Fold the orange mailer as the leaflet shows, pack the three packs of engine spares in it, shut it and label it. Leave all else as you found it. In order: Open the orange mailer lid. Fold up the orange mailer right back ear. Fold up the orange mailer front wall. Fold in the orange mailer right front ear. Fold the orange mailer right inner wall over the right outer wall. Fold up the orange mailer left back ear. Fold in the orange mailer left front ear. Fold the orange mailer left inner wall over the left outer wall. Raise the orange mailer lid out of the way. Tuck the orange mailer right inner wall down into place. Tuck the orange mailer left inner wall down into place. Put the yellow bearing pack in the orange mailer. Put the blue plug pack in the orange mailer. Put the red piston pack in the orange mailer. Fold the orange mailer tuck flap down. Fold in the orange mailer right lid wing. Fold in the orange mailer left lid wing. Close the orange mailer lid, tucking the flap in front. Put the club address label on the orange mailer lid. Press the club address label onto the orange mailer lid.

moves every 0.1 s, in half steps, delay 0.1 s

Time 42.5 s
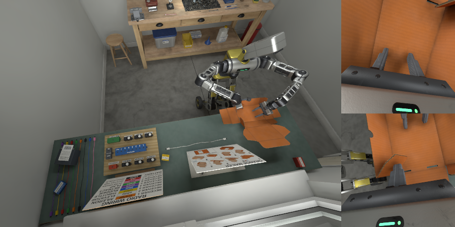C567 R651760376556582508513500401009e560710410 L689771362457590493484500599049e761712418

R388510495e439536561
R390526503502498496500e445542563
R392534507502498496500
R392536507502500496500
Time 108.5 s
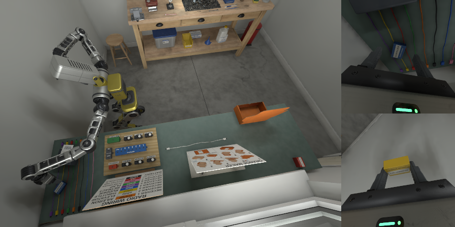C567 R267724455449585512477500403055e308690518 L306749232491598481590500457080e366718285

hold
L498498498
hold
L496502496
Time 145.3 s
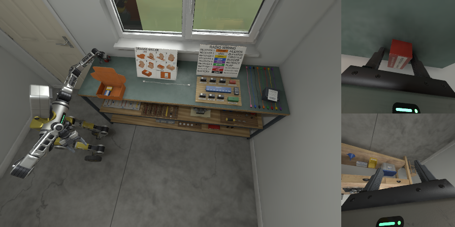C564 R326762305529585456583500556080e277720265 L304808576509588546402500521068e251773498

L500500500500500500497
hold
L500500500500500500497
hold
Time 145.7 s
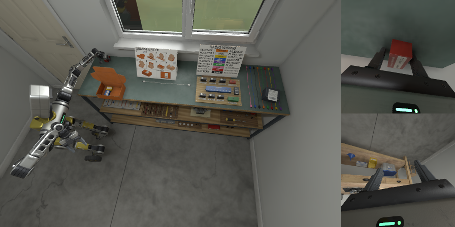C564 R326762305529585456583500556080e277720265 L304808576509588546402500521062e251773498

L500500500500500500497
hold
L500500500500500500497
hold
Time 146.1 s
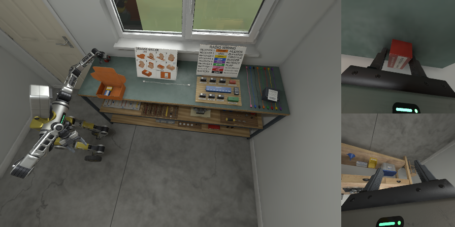C564 R326762305529585456583500556080e277720265 L304808576509588546402500521056e251773498

L500500500500500500497
hold
L500500500500500500497
hold
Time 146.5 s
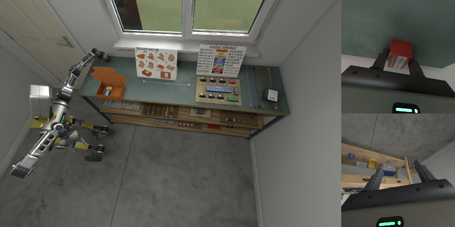C564 R326762305529585456583500556080e277720265 L304808576509588546402500521050e251773498

L500500500500500500497
hold
L500500500500500500497
hold
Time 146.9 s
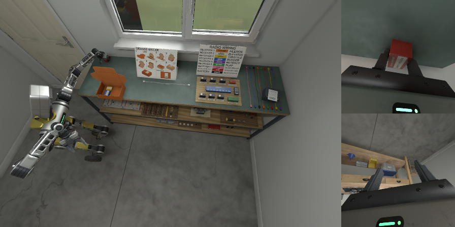C564 R326762305529585456583500556080e277720265 L304808576509588546402500521044e251773498

L500500500500500500497
hold
L500500500500500500497
L500500500500500500497
hold
L500500500500500500497
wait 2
L499496498
L498478488e497510499
L496456478e495516498
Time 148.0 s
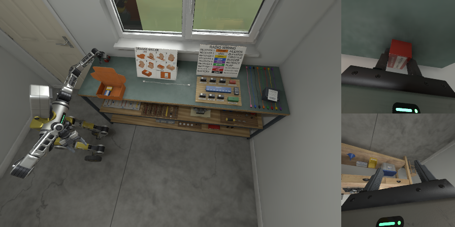C564 R326762305529585456583500556080e277720265 L304807576509588546402499521041e251773498

L495436468e493512498
L496422459500502500500
L506412451505506496500
L517404447511512494500
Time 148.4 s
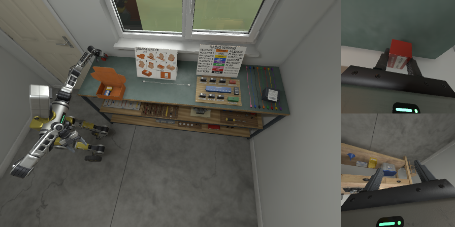C564 R326762305529585456583500556080e277719265 L303792568511588547403500522041e249775498

L529400443514518493500
L539396442516520492500
L541396441518522491500
L542396440517522490500
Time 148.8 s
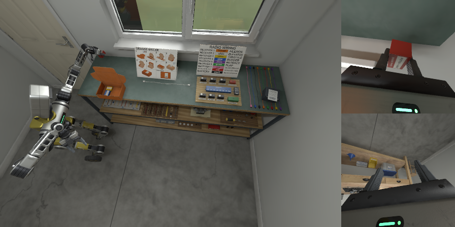C564 R326762305529585456583501556080e277719265 L310770556523581554406503535041e250773498

L542396438517522490500
L540396439517522490500
L541396441517522490500
L540398439518522491500
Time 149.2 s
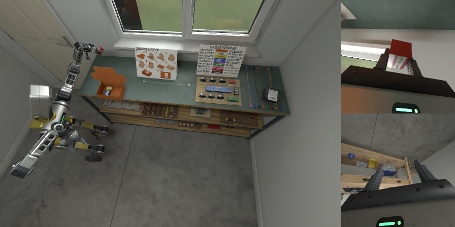C564 R326762305529585456583500556080e277719265 L319747542538571559414504551041e254767498

L543400436518522491500
L544402431517522490500e524450489
L544414421517522490500e515450488
L544428410516520490500
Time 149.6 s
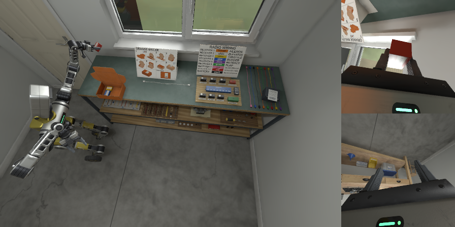C564 R326762305529585456583500556080e277719265 L328725527553559561424502565041e260756496

L547448400
L549468393502504499500
L548486390
L544496386
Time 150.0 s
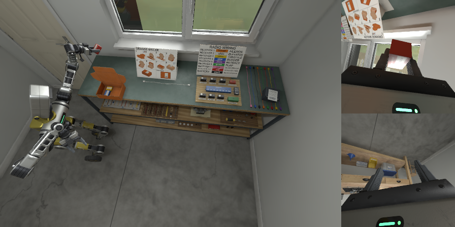C564 R326762305529585456583500556080e277719265 L338716505559554560429500570041e266745492

L544500386
L544502386
L544504386e540450456
L542506385e529442449
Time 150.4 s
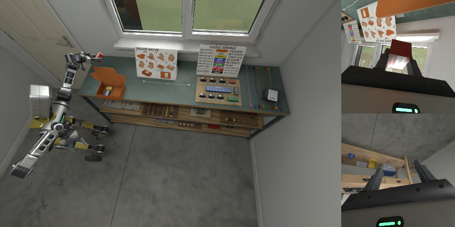C564 R326762305529585456583500556080e277719265 L348716480559555560429500570041e276736485

L529514386e520446450
L517530388498504501500e513452453
L497554395489512512500e504468469
L473576406483520523500e496486489
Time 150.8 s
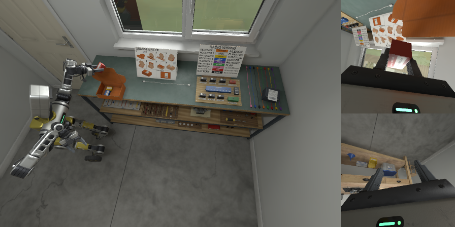C564 R326762305529585456583501556080e277719265 L353721455559556558430500572041e281724474

L454590423480524528500e493506511
L441596436480526528500e494522525
L436600444480524528500e496530529
L432600446480524528500e496532529
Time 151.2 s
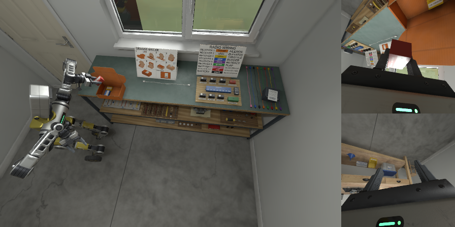C564 R326762305529585456583500556080e277719265 L343741438554574539444498583041e280724475

L432598446480524528500e497534527
L436590451482520526500e499532522
L460556470489512517500e499520515
L486520490494506506500
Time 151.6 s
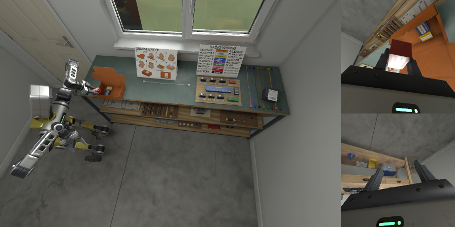C564 R326762305529585456583500556080e277720265 L329761427544587521457499590041e279731480

hold
hold
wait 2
L500498500
L502498499
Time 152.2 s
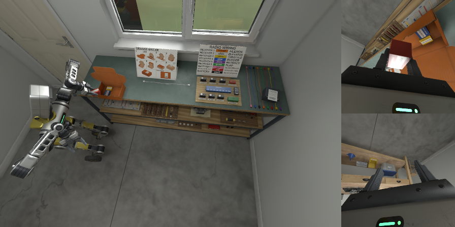C564 R326762305529585456583500556080e277719265 L328762427543588519459500591041e279732481

hold
hold
hold
Le493492498
Le479478495
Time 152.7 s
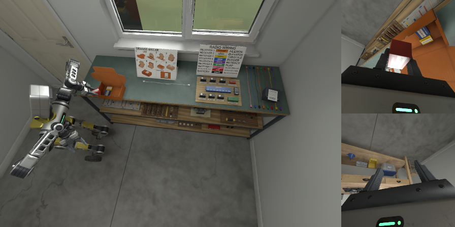C564 R326762305529585456583500556080e277719265 L329762427543588519459500591041e279732481

Le468468492
Le464466489
Le464466487
Le465466485
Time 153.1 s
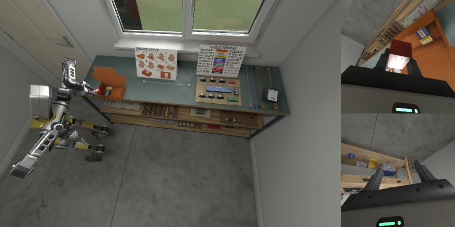C564 R326762305529585456583500556080e277719265 L329762427543588519459500591041e273726480

Le464466483
Le464466481
Le473476484
hold
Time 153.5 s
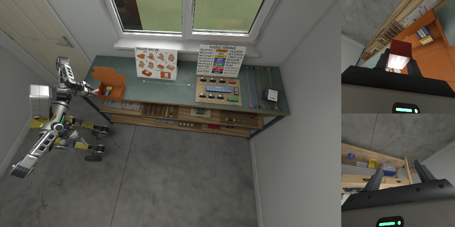C564 R326762305529585456583500556080e277719265 L329762427543588519459500591041e265719476

hold
hold
B503500497
B511500490
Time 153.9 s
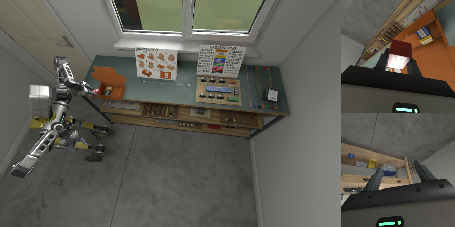C564 R326762305529585456583500556080e277719265 L329762427543588519459500591041e264717475

B521500481
B531499472
R501502497 B540498463
L501500497 B548498455
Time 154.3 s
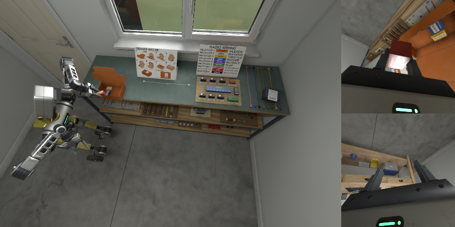C564 R332762299527585454586500550080e279719263 L343762420544588516465500594041e278717474

B555498449
L502500499 B560497444
B564496440
R499500498 B567496438
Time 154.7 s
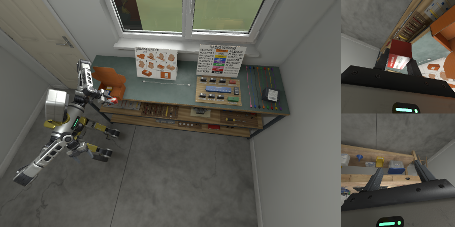C564 R344762282519585450593500536080e286720255 L374762400546588509480500598041e317717464

B567496437
B566496438
L499498498 B563496440
B559497444
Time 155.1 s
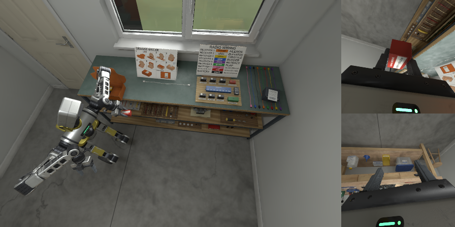C564 R355762260509585448598500517080e293720245 L407762370547588500499500600041e363717444

B554498449
B547498456
B539498464
B530499472
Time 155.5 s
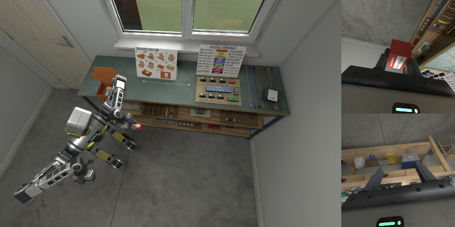C564 R360762241501585447600501503080e297720235 L428762342546588493514500599041e397717420

L497500503 B521500481
R501498502 B510500490
R501500502 L499498504 B502500499
R499500503 B499500506
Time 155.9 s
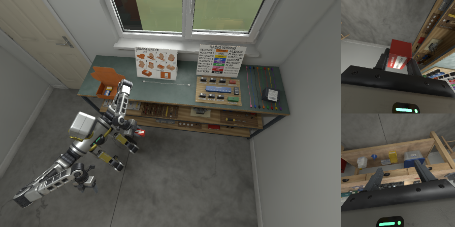C564 R361762235498585447600501498080e298719231 L434762332546588491519500598041e410717410

B499500511
B500500516
B500500522
B500500527
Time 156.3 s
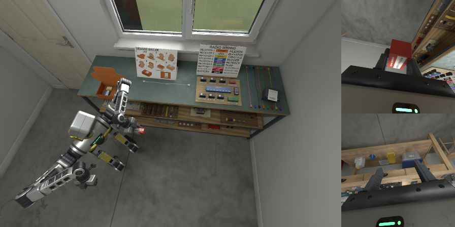C564 R365762237500585447600500502080e301719231 L434762337546588493515500599041e407718413

B500500532
R503500501 B499500537
B499500542
L499500503 B499500546
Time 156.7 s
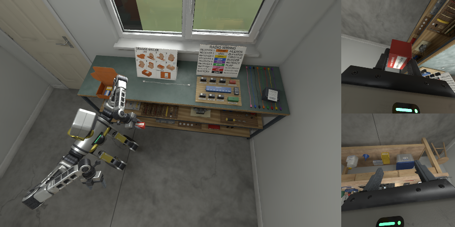C564 R375762242506585447599501512080e312719229 L433762349547588498505500600041e400718420

B499500550
B499500555
B498500560
B498500563
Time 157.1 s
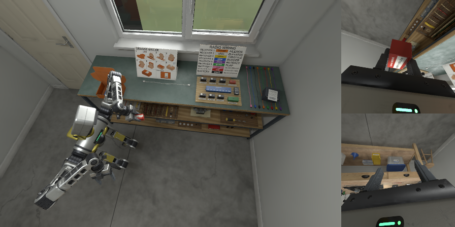C564 R390762251514585449596501528080e328719228 L430762366547588505489500599041e386718431

B498500566
B499500570
B498500573
B498500575
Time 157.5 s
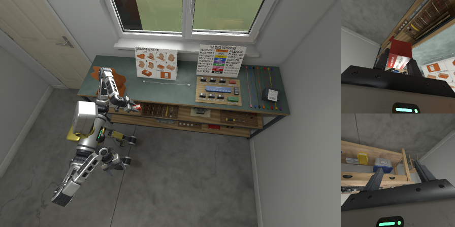C564 R406762267524585453588501547080e350719232 L421762388545588514469500595041e365718442

B498500578
B498500580
B498500582
B498500583
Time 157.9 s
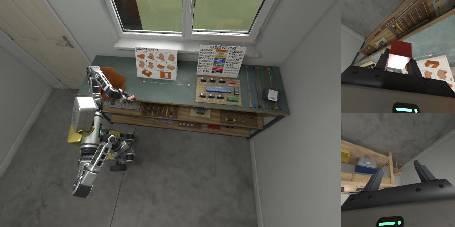C564 R420762289535585460575501567080e374719241 L406762410540588525447500585041e339718449

B498499584
B498499584
R500500500 B498500585
B498500585
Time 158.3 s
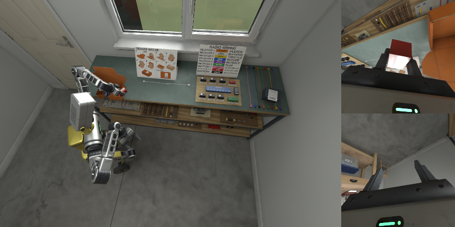C564 R429762315544585470555501583080e396719257 L384762428532588534427500568041e310718449

L498500501 B498500585
B498500584
B498500583
B498500582
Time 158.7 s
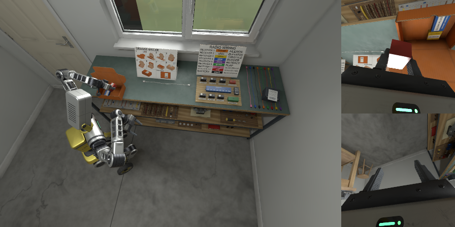C564 R431762343550585483532501595080e414719278 L358762441522588541412500547041e281718442

B498500581
B498500579
B498500576
B498500573
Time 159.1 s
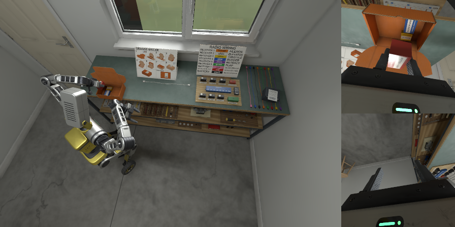C564 R426762369553585495508501600080e426719303 L331762446512588545403500524041e256718428

B498500570
B498500567
B498500563
B498500560
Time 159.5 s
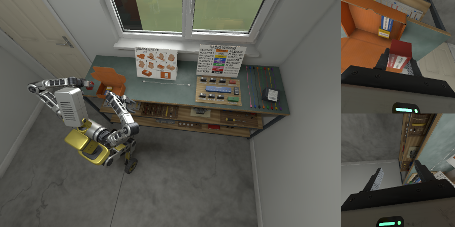C564 R416762390553585507486501599080e430719325 L308762445502588547400500503041e237718411

B499500556
B499500552
L503500501 B499500547
B499500542
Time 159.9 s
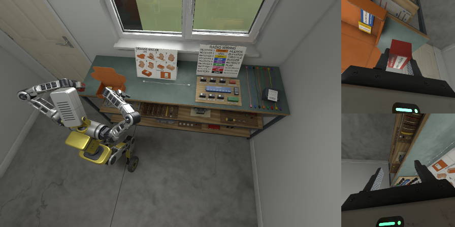C564 R406762404551585515470501595080e430719344 L290762441494588546401500486041e226718395

B499500537
R502500499 B499500533
B499500528
B499500523
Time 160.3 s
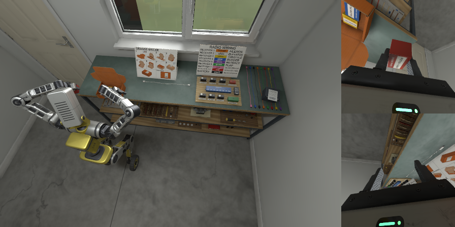C564 R398762413549585521460501591080e429719356 L279762437489588546403500475041e220718383

B500500517
R501500497 L502498499 B500500512
B500500506
hold
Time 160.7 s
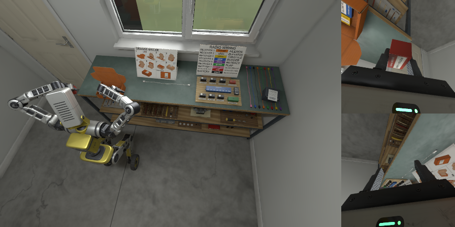C564 R394762416547585523455501589080e428719362 L274762435487588545404500471041e217718377

L500500500
hold
hold
L548514517500508500500e527496546
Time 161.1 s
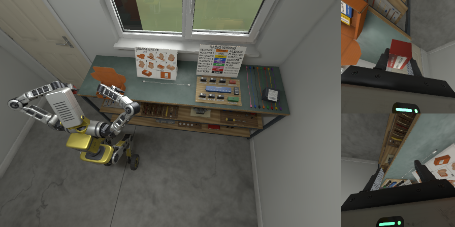C564 R394762416547585523455500589080e428719362 L274762435486588545404500471041e217717377

L599526533500516500500e556498592
L620532540500520500500e575496598
L620532538500520500500
L619532536502520499500
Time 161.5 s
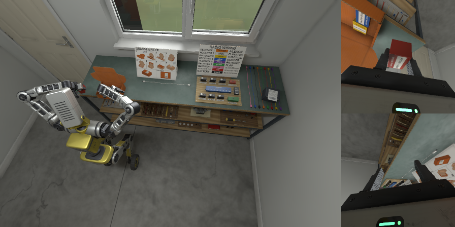C564 R394762416548585523455500589080e428720362 L294767441491589546402499482041e227717392

L620532538502520499500
L618532541501520497500e598500550
L618532539501520497500e600506543
L618532539502520499500e601518540
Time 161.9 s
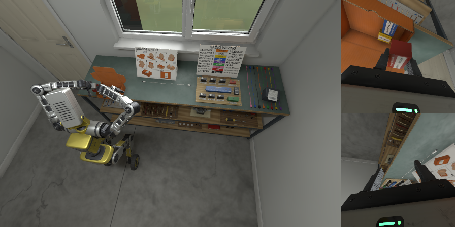C564 R394762416548585523455500589080e428719362 L320775449498588547400500496041e249715405

L620530538500520500500e601528538
L620530538500520500500e601534532
L611528537502520499500e593538524
L568518525e555526512
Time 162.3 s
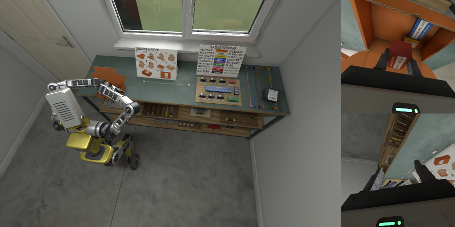C564 R394762416548585523455500589080e428719362 L346782457504589546401499511041e271721413

L524504508e518508502
L503496501501502497500e499498498
hold
hold
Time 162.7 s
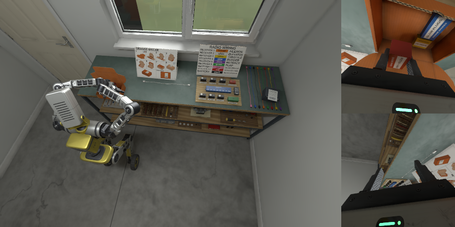C564 R394762416547585523455500589080e428720362 L351783459507588546401500515041e279724415

L499536504
L498574507
L500592506
L502584506
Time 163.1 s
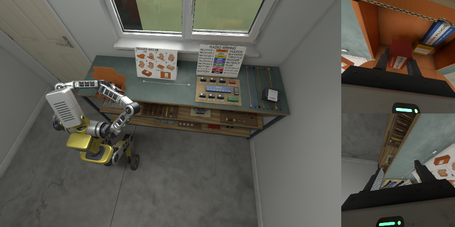C564 R394762416547585523455500589080e428720362 L351794460507588546401500515041e279727417

L501564502
L500542500500500500512
L500520500
hold
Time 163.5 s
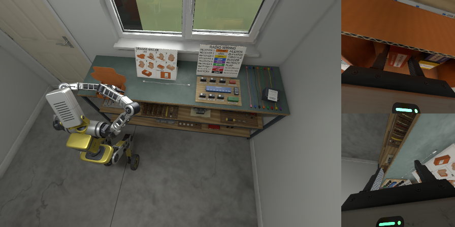C564 R394762416547585523455500589080e428720362 L351806461507588546401500515053e281733420

hold
L500492500
L499458496
L497422492500500500527
L488406491500498500500e481456475
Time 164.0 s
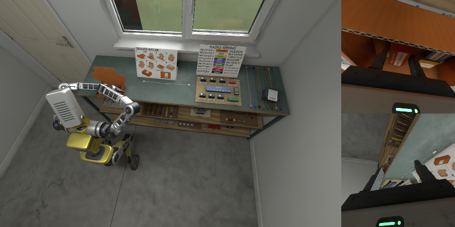C564 R394762416547585523455500589080e428720362 L351803460507589546401500515053e281732419

L475410490498494501500
L436434487494484500500
L398462481489474498500
L380474479489468498500
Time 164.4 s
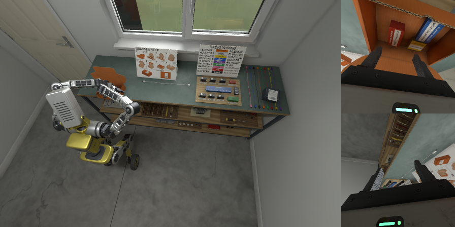C564 R395762416547585523455500589080e428720362 L344785458504589545400500509080e273723415

L377478478487468498500e404480475
L376478479487468498500
R499504504499496503500 L376478479487468498500
R496520529490482514500 L375480477487468498500
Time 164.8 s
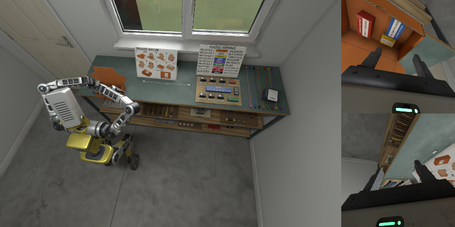C564 R394762416547585523455500589080e428719362 L318779453497593537401502486080e252719410

R492538554480464526500 L377480478485468501500e413506459
R489548565475456532500 L377478478485468501500e419510457
R490544561479458531500 L386480479487470500500e424516459
R492526537488474519500 L430488487491482499500e455512474
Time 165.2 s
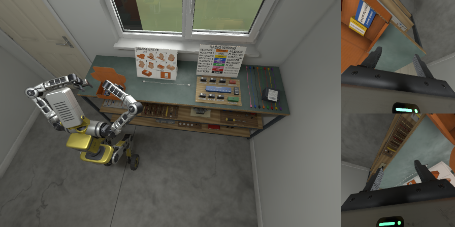C564 R393769426527594520436502577080e431726367 L291774449491596526407501463080e232721401

L475498496
hold
hold
R500500500500500500500
